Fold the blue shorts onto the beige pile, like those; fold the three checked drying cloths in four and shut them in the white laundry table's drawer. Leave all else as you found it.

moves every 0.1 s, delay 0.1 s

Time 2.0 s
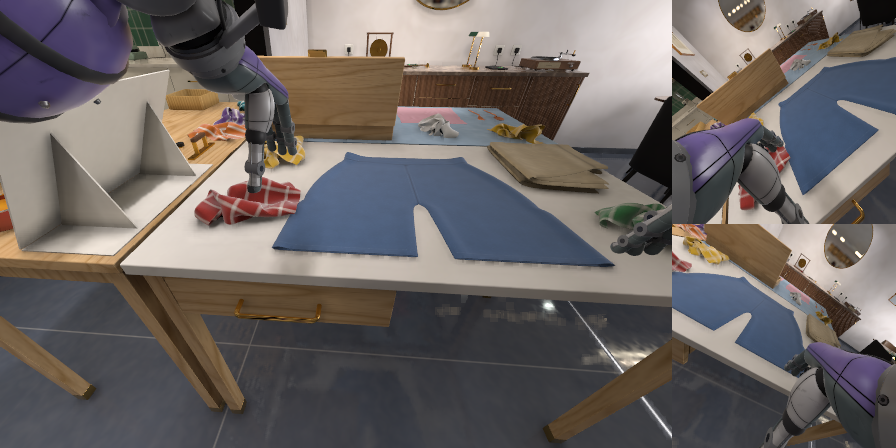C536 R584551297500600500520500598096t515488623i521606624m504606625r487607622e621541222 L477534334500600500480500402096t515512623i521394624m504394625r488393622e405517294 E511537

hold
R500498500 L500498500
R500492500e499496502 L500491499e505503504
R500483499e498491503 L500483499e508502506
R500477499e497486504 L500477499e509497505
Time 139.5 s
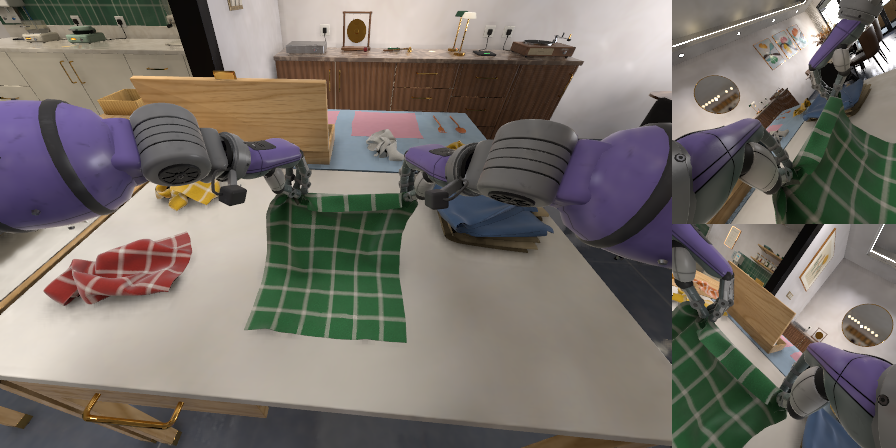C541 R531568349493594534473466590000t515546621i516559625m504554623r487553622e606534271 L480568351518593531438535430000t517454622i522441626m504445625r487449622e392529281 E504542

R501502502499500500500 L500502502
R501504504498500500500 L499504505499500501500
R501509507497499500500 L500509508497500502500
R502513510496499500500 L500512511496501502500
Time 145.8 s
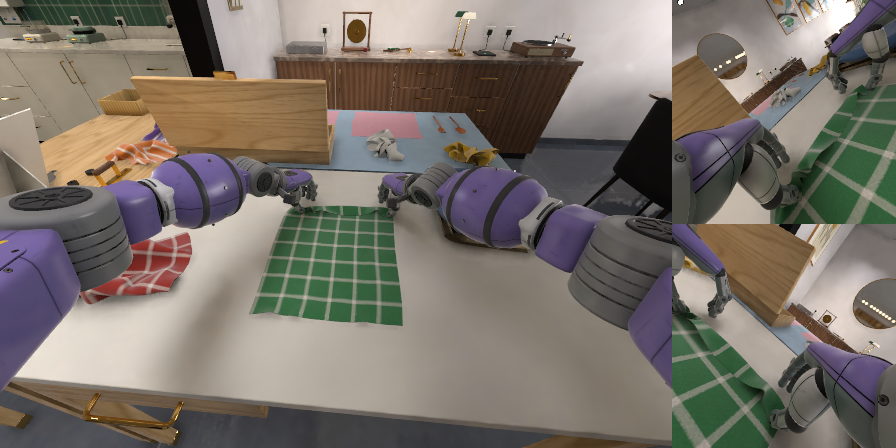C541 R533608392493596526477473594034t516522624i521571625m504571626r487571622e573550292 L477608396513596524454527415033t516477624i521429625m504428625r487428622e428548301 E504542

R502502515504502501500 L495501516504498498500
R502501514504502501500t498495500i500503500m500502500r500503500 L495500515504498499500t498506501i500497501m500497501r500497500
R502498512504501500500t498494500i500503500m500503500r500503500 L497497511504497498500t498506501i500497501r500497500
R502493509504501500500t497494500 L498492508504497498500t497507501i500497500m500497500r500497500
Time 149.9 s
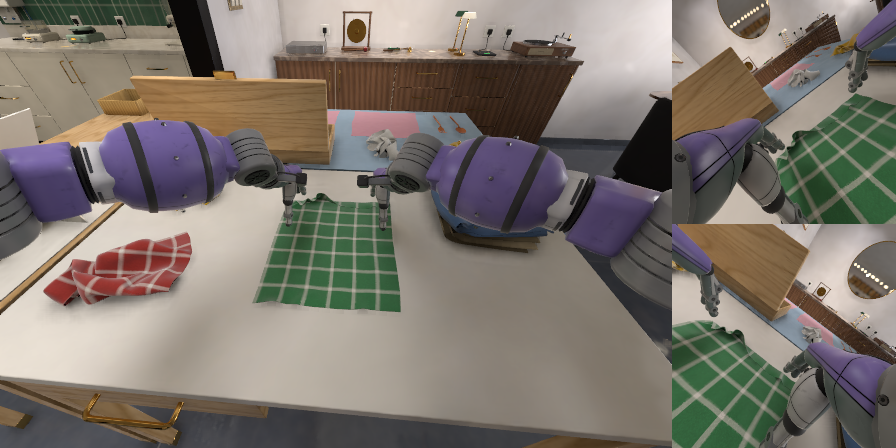C541 R523595372497600509497491600096t515491624i521602626m504603625r487603622e580542290 L474595375504600509483509402095t515509624i521401626m504397625r488396622e413534297 E504542

R495514484495502500500t500498499r501502500 L500514484495497500500t501502499i500494498m500498500r500498500
R496516486496502500500i500502499 L500516486496498500500e500502500
R498519491 L500520490497499500500i500499500m500499500
R499521495t500499500 L500520495t500501500
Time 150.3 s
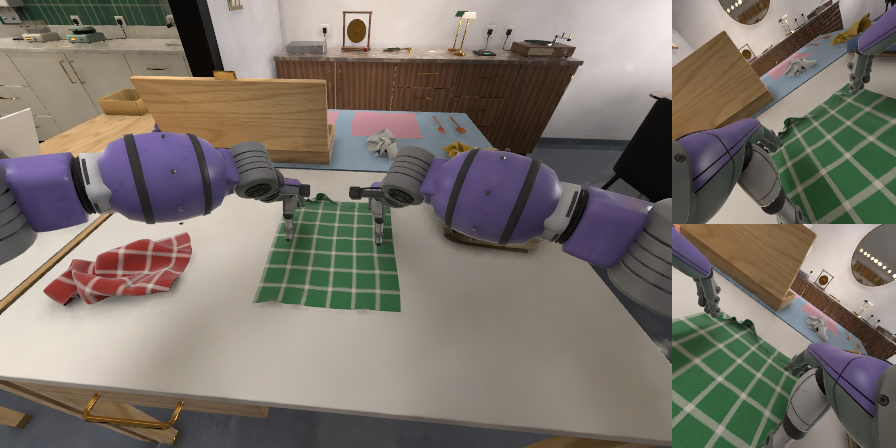C542 R521600365497600503501497600096t515489623i521605625m504606625r488607622e580545290 L474600368504600502488503401096t515511623i521394624m504394625r488394621e412535296 E504542

R499520498499500500500 L500521498
R500517499 L500517499
R500513499 L500513499
R500509500 L500509500
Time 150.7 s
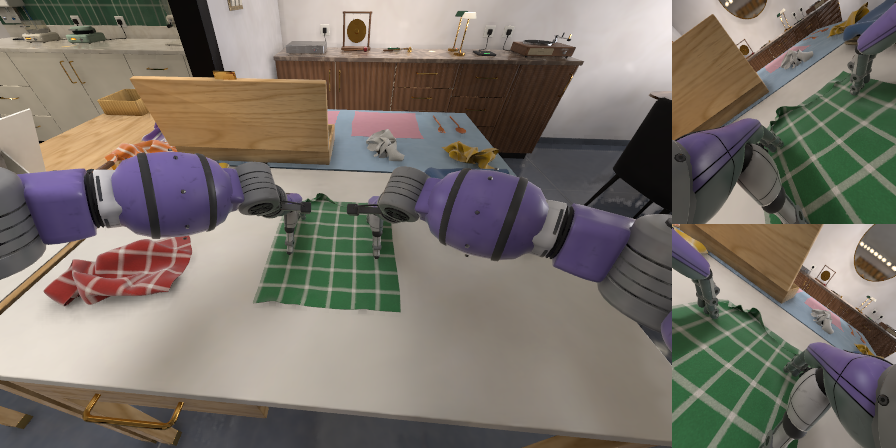C542 R521608363497600501501499600096t515488623i521602626m504606625r488607622e580549289 L474608366504600501488501401096t515513623i521395624m504394625r487393621e413539296 E504542

R500505500
R500502500
Rm501501501
hold
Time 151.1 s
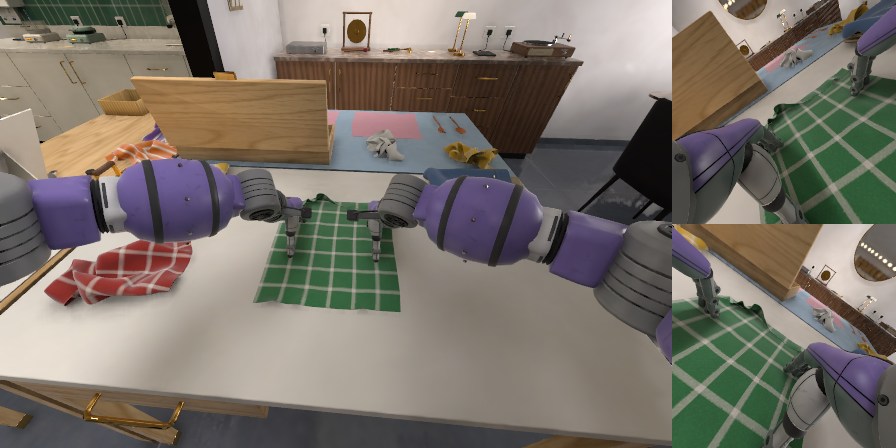C541 R521610363497600502501498600096t515488623i521602626m504606625r488607622e579550289 L474610367504600502488502401096t515513623i521395624m504394625r488393621e413540296 E504542

Rt501500500
Rt501503501i500502499m501497500r500498500 Lt500497501i500502501m500501500r500505500
Rt501504501m500497500 Lt500489503i500506502m500503501r500507500
Rt500505502i500500499m500495500r500496500 Lt500477504i500513503m500507501
R500502500500500500500t500512503i499500500m500498501r500494500 Lt501463504i500520504m500512501r500504500
Rt500522503i500494501m500495501 Lt501459501i499521502m500515500r500503500
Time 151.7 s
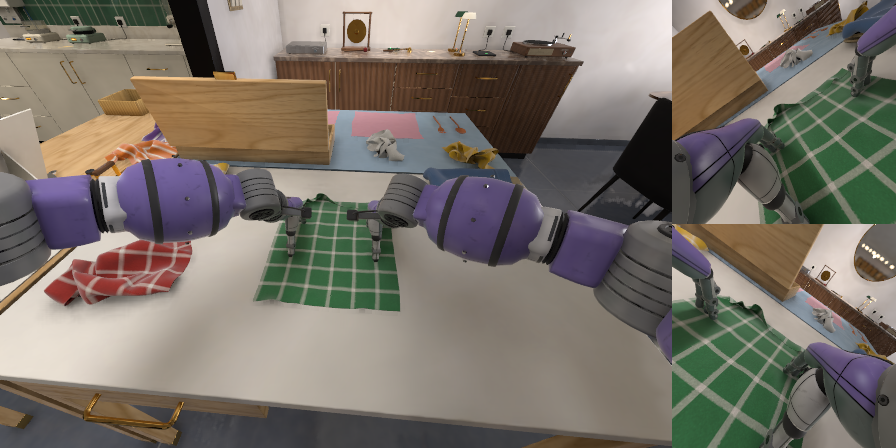C541 R521610363497600502501498600096t515489623i521599626m504605625r488604622e579550289 L474610367504600501488502401093t515507625i521401626m504396626r488400621e413540296 E504542

Rt501534503i500488502m500493501 Li500516500r500504500
Rt502542499i500483502m500490500 Lt501476496i500511498m500508499r500505500
Rt502536497i500487501m500491500r500499500 Lt502477490i500524492m500524497r500507500
Rt502526495i500492499m500493500r500497500 Lt502487493i500518494m500520498
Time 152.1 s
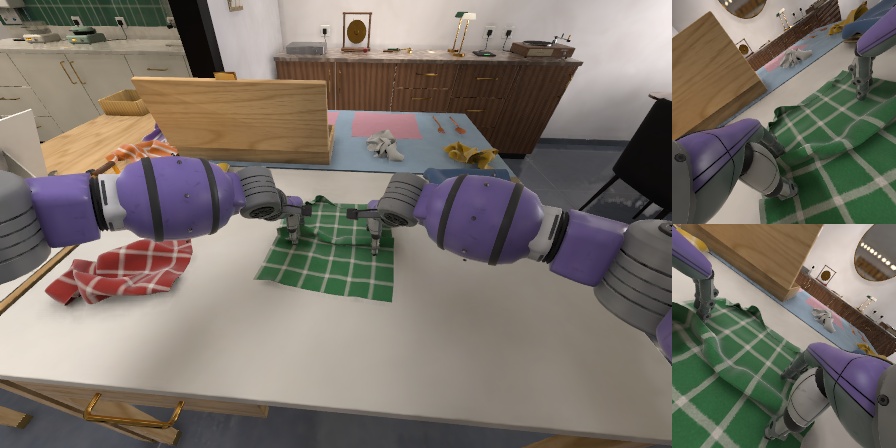C541 R521610363496600502501498600061t515514627i521584629m504597626r488599622e579550289 L474610367504600501488501401037t515469626i521424628m504411626r488404621e413540296 E504542

Rt502518492i500484494m500481498r499492500 L500504500501500500500t500510500i500500499m500505500r500502500
Rt501507495i500489494m500485498e501498500 Lt498521504m500499501r500514500
Rt499487501i500500496m500494499 Lt498528504i501481503m500491502r500510500
Rt498480505i501505499m500495501r500484500 Lt499516502i501491501m500499502r500513500
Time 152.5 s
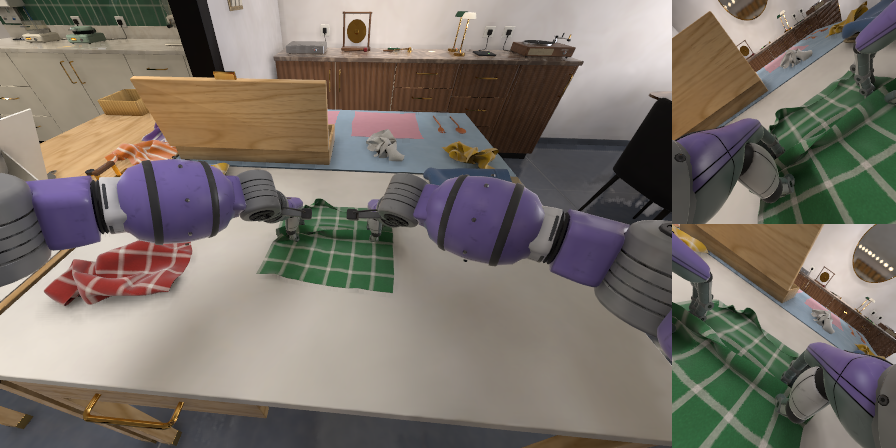C541 R521610363496600503501497600014t517544619i520567626m504579625r487592622e580550289 L474610367504600502488503401022t516467622i521433625m504426624r488411622e413540296 E504542

Rt498473505i501511501m500501501r500488500 Lt499519501i501488500m500494501r500501500
R501502500500500500500t499483502m500499501r500490499 Lt500513501i500498500m500498501r500501500
Rt499479501i500511500m500507500r500503499 Lt500518500i500494500m501491500r500494500
Rt499487501i500503500m500502500r500501500 Lt500512500i499499500m501495500r500497500
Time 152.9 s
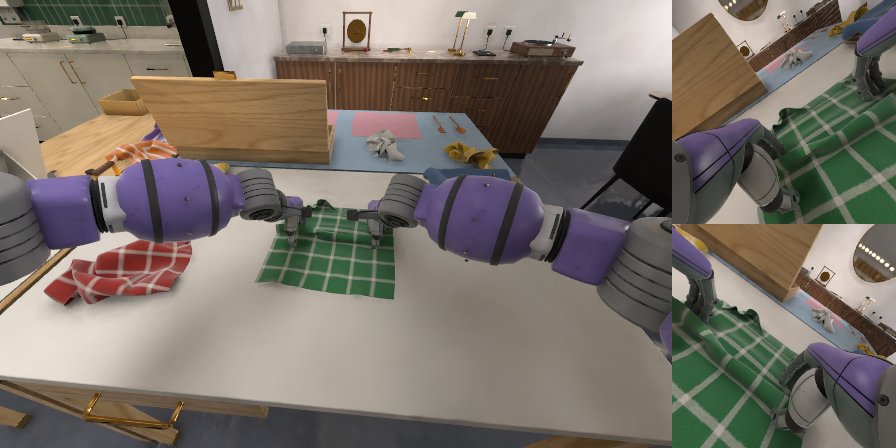C541 R521610363496600503501497600040t516523624i521577625m504578625r487579622e580549289 L474610367504600502488503401049t515485624i522419626m504421626r488420622e413540296 E504542

Rt499484500i500504500m500504500r500504500 Lt501510500i500498500m501494500r500497500
Rt500491500i500499500m500499500r500499500 Lt501500500i500502500m500500499r500503500
Lt501483499i500508499m500505499r500506500
Rt500500501i500499500m499500500r500494500 Lt502468496i499515498m500510499
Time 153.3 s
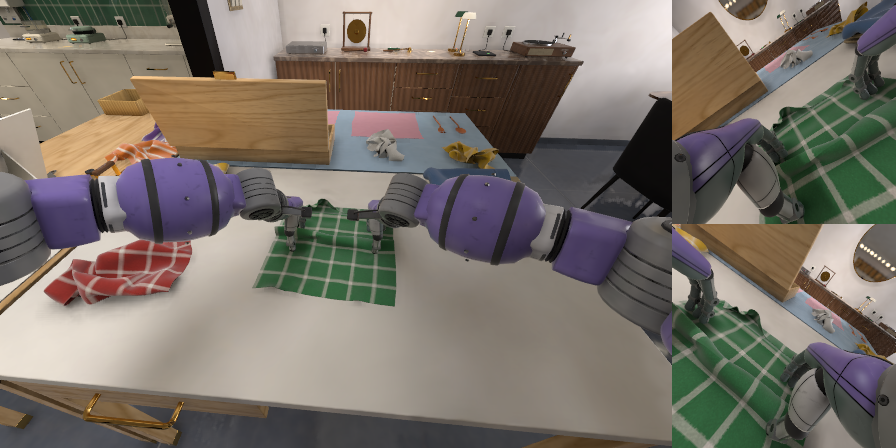C541 R521610363496600502501498600057t515509624i521582625m504581625r487582622e580549289 L474610367504600502488502401063t515495624i521418626m505416625r488417622e413540296 E504542

Rt501513500i500494500m500497500 L499503500t503457490i499520496m500512498
Rt502529496i499486498m500493499 Lt504463489i500519496m500513498r500506500
Rt503542489i499479496m501489497 L499502501501500500500t499514503i501493501m499500501r500502500
Rt500498500i500500501m500499500r500498500 Lt498520507i501492503r500504500
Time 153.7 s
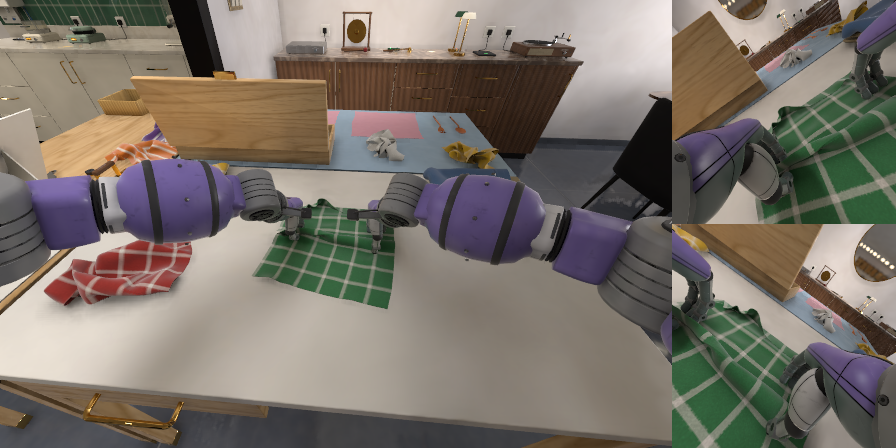C541 R521610363496600502501498600045t515517624i521575625m504578625r487577622e580549289 L474610366504600502488502401007t517456617i520438622m505429623r488424622e413540296 E504542

Rt499488503i500505502m500498501r500496500 L500501500t498526508i500488503m499496503r500501500
R500501500501500500500t498484505i501505502m500499502r500495500 Lt499510503i500498502m500501503r500504500
Rt499495502r500495500 Lt500500501i500501500m500500501r500504500
Rt499500501i500496500m500496500r500495500 Lt501487498i500508499m500503499r500506500
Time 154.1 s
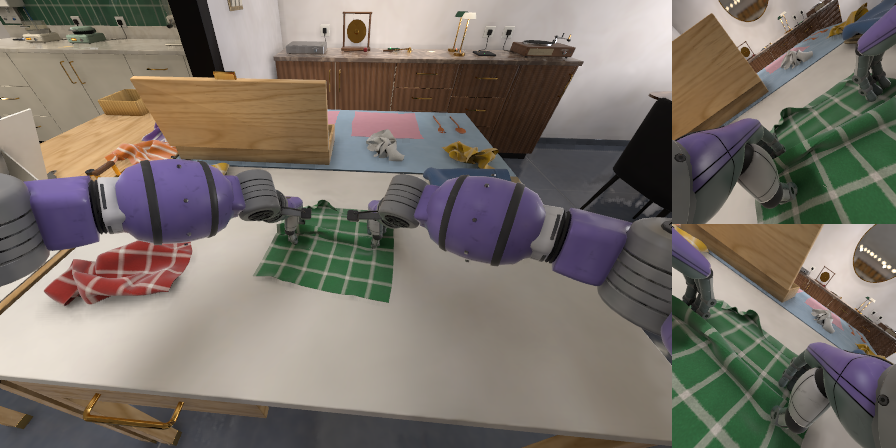C541 R521610363496600503501497600031t516526623i521572625m504573625r487573622e580549289 L474610367504600503488503401032t515475624i521428626m504427626r488427622e413540296 E504542

Ri500497500m500496500 Lt502477493i499513496m500506497r500505500
Rt500501501i500496500m500496500r500495500 Lt503469488i499518495m500510497
Ri500496500m500496500 Lt503474488i499516495m501509497r500503500
Rt500502501i500496500m500496500r500495500 Lt502482491i500512496m501507498
